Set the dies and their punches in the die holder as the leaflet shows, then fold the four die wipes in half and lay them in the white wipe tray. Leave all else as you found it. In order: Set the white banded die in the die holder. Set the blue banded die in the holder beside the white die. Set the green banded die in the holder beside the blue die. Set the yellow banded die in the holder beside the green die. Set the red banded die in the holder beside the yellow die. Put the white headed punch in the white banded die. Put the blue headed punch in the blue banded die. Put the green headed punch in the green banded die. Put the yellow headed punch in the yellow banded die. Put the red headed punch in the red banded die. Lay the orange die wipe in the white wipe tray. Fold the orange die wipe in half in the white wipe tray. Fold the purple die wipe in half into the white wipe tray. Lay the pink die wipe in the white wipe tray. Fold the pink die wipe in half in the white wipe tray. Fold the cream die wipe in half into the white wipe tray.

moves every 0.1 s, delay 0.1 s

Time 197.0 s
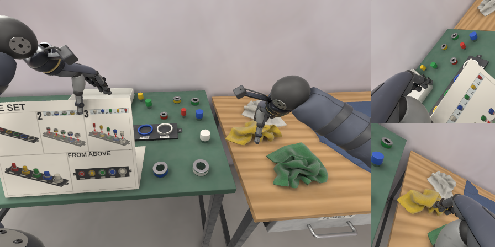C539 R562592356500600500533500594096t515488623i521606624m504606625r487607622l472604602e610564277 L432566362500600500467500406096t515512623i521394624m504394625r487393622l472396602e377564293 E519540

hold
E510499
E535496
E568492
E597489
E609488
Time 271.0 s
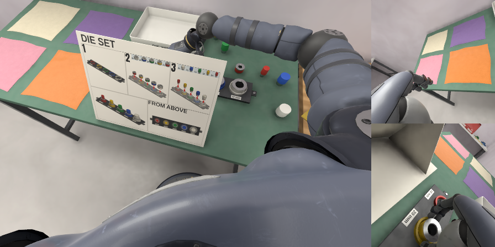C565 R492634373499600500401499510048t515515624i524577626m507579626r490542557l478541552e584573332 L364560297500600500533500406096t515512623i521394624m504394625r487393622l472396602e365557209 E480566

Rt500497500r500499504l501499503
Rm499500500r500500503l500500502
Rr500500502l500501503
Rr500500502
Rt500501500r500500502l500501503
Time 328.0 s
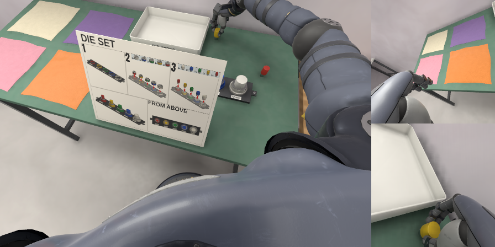C565 R540631430500600500457500590022t515528624i524563625m506566625r491540559l479540553e579568335 L364559297500600500533500406096t515512623i521394624m504394625r487393622l472396602e365557209 E480566

R499481500t502521493i498488496m500489496
R499473500r499501499l500501499
R498469498r499501499
R496471493500497499500i497489496l500501499
R491475488500493500500
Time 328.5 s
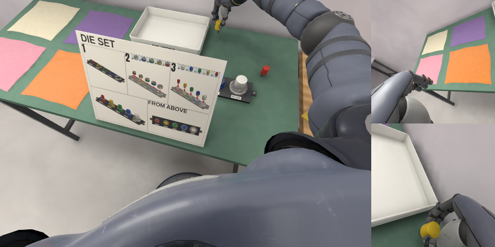C565 R539619429500600500457500590021t515528624i525563625m506566625r490542556l479541552e583563335 L364559297500600500533500406096t515512623i521394624m504394625r487393622l472396602e365557209 E480566

R487484482500488500500r500502499
R484493477500485500500
R482498475499484500500e510499495
R481499474499483500500e508499496
R481500474500483500500e507502496
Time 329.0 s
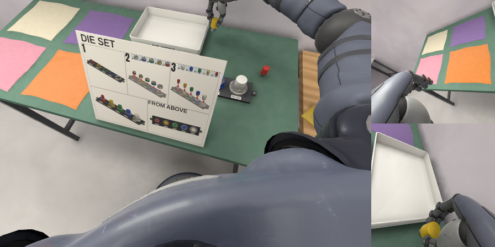C565 R531613418501600500435501576021t515528624i524563625m506566625r490543556l478542551e589562333 L364559297500600500533500406096t515512623i521394624m504394625r487393622l472396602e365557209 E480566

R480501474500484501500e506503496
R481500474499484501500
R481499474499483500500
R481499474500483500500
R481499474500484500500
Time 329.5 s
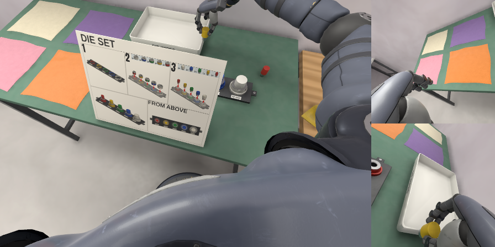C565 R520614404501600500415500552021t515528624i524563625m506566625r490543556l478542551e591564331 L364559297500600500533500406096t515512623i521394624m504394625r487393622l472396602e365557209 E480566

R481500473500484500500
R480500474500483500500
R480500474499483500500
R480501475499485500500
R477502474500488500500
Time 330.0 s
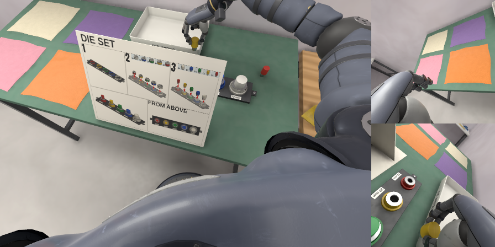C565 R509614390501600500403501523021t515528624i524563625m506566625r490543556l478542551e589566332 L364559297500600500533500406096t515512623i521394624m504394625r487393622l472396602e365557209 E480566

R475503474500491501500e494501503
R476504475499493501500
R478503478499495500500
R482503482500496500500
R486503487500496500500
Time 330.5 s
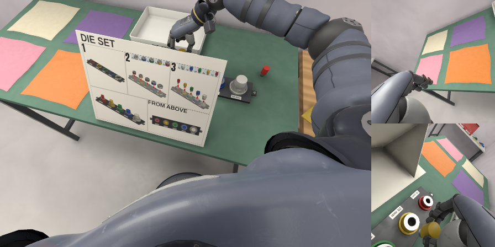C565 R496616377500600500400500508021t515528624i524563625m506566625r490543556l478542551e585567333 L364559297500600500533500406096t515512623i521394624m504394625r487393622l472396602e365556209 E480566

R491502490
R495500494500499500500
R498499498
hold
R500499500
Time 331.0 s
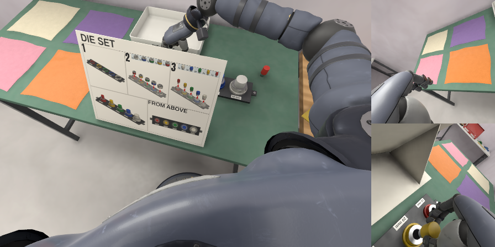C565 R492617373500600500400500505021t515528624i524563625m506566625r490543556l478542551e584568334 L364559297500600500533500406096t515512623i521394624m504394625r487393622l472396602e365556209 E480566

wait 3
R500501499
R500503499500499499500
R500504499500499498500
R499504498501500497500
R499504498
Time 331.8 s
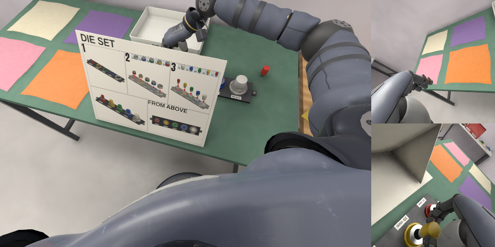C565 R492619373503600500400503504021t515528624i524563625m506566625r490543556l478542551e583568334 L364559297500600500533500406096t515512623i521394624m504394625r487393622l472396602e365557209 E480566

R500504499500500499500
R501504499500500499500
R500504499
R500505499
R500505500
